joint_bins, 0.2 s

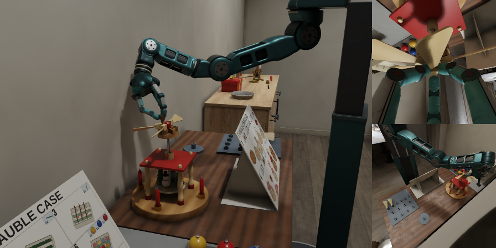R joints -38 65 49 29 -93 -161, 437 445 315, -62 19 -76, -66 -65 38, 13, tips 0 -14 152, 13 7 153, -14 8 153. Torso joints 684. Base. Camera -150 1357 612, 45 -84 -29, -88 -47 -1

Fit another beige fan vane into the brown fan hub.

130 128 123 132 131 125 0 128 128 128 128 128 128 128 128 128 128 128 128 128
